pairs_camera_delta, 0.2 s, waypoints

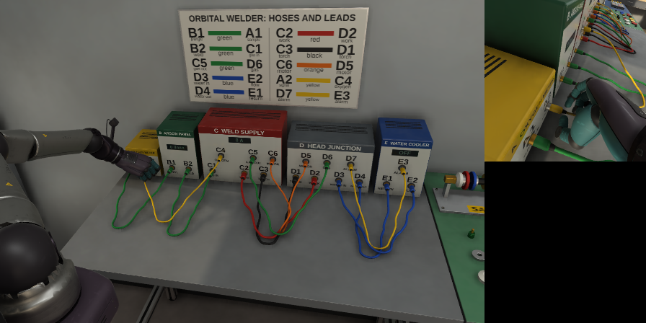R -322 42 1349, 13 53 84, 98 7 -20, 7, tips 18 31 106, 18 63 107, 6 44 74, -10 41 66, -22 40 59. Base. Camera 761, -5 -85 -53

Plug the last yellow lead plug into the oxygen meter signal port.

position x=-2 y=-23 z=-38 rotation rx=-0.4 ry=-0.6 rz=-0.5 grip=+21 thumb thumb_x=-2 thumb_y=-18 thumb_z=+5 index index_x=-3 index_y=+18 index_z=+4 middle middle_x=+0 middle_y=+0 middle_z=+0 ring ring_x=+0 ring_y=+0 ring_z=+0 little little_x=+1 little_y=+0 little_z=+0 | base forward=+0 left=+0 turn_left=+0.0
